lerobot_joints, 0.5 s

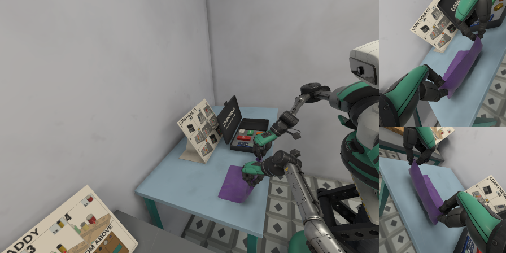R joints 85 65 -90 140 40 -61 55, 415 -97 108, 14 0 -99, 86 50 12, 0, tips 15 40 125, 24 50 125, 6 50 127, -10 43 56, -22 42 51. L joints 72 62 -75 139 40 -66 50, 423 95 110, 14 1 -99, -86 49 -12, 0, tips 15 -39 125, 24 -49 125, 6 -49 125, -10 -43 56, -22 -41 51. Torso joints 230. Base. Camera 346 658 669, 45 -77 -44, -89 -44 -15
{"right_j1.pos": 85.4, "right_j2.pos": 64.7, "right_j3.pos": -89.8, "right_j4.pos": 140.3, "right_j5.pos": 40.4, "right_j6.pos": -61.2, "right_j7.pos": 55.4, "right_grip.pos": 0, "right_thumb_x.pos": 14.5, "right_thumb_y.pos": 39.9, "right_thumb_z.pos": 125.3, "right_index_x.pos": 24.1, "right_index_y.pos": 50.3, "right_index_z.pos": 125.4, "right_middle_x.pos": 6.4, "right_middle_y.pos": 49.5, "right_middle_z.pos": 126.6, "right_ring_x.pos": -10.1, "right_ring_y.pos": 43.2, "right_ring_z.pos": 55.9, "right_little_x.pos": -22.0, "right_little_y.pos": 41.9, "right_little_z.pos": 51.0, "left_j1.pos": 71.5, "left_j2.pos": 62.3, "left_j3.pos": -75.1, "left_j4.pos": 138.8, "left_j5.pos": 40.0, "left_j6.pos": -65.8, "left_j7.pos": 50.2, "left_grip.pos": 0, "left_thumb_x.pos": 14.6, "left_thumb_y.pos": -39.2, "left_thumb_z.pos": 125.2, "left_index_x.pos": 23.9, "left_index_y.pos": -49.5, "left_index_z.pos": 125.5, "left_middle_x.pos": 6.0, "left_middle_y.pos": -48.9, "left_middle_z.pos": 125.5, "left_ring_x.pos": -10.1, "left_ring_y.pos": -43.3, "left_ring_z.pos": 55.8, "left_little_x.pos": -21.7, "left_little_y.pos": -41.4, "left_little_z.pos": 50.7, "t1.pos": 229.6, "forward.pos": 0.0, "left.pos": 0.0, "turn_left.pos": 0.0}

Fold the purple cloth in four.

{"right_j1.pos": 85.9, "right_j2.pos": 62.7, "right_j3.pos": -89.3, "right_j4.pos": 136.2, "right_j5.pos": 43.3, "right_j6.pos": -60.3, "right_j7.pos": 53.0, "right_grip.pos": 0, "right_thumb_x.pos": 15.8, "right_thumb_y.pos": 55.8, "right_thumb_z.pos": 119.5, "right_index_x.pos": 21.7, "right_index_y.pos": 44.4, "right_index_z.pos": 122.7, "right_middle_x.pos": 5.9, "right_middle_y.pos": 41.2, "right_middle_z.pos": 122.5, "right_ring_x.pos": -10.2, "right_ring_y.pos": 42.8, "right_ring_z.pos": 55.7, "right_little_x.pos": -21.6, "right_little_y.pos": 42.0, "right_little_z.pos": 51.1, "left_j1.pos": 72.0, "left_j2.pos": 60.9, "left_j3.pos": -74.6, "left_j4.pos": 134.8, "left_j5.pos": 42.7, "left_j6.pos": -64.4, "left_j7.pos": 47.7, "left_grip.pos": 0, "left_thumb_x.pos": 16.1, "left_thumb_y.pos": -54.6, "left_thumb_z.pos": 119.8, "left_index_x.pos": 21.7, "left_index_y.pos": -42.1, "left_index_z.pos": 122.3, "left_middle_x.pos": 5.6, "left_middle_y.pos": -42.2, "left_middle_z.pos": 122.5, "left_ring_x.pos": -10.3, "left_ring_y.pos": -43.6, "left_ring_z.pos": 55.6, "left_little_x.pos": -21.1, "left_little_y.pos": -41.0, "left_little_z.pos": 51.1, "t1.pos": 229.6, "forward.pos": 0.0, "left.pos": 0.2, "turn_left.pos": 0.0}
